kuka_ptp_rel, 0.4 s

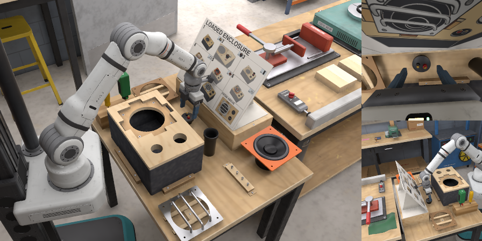R joints -27 41 93 1 52 5, 560 257 71, -10 -4 -99, 37 -93 0, 78. Torso joints 478. Base. Camera 249 -859 1143, 17 69 -70, 98 -22 2

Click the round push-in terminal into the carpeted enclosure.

PTP_REL {A1 -0.01, A2 2.27, A3 0.21, A4 0.02, A5 -2.48, A6 -0.03}
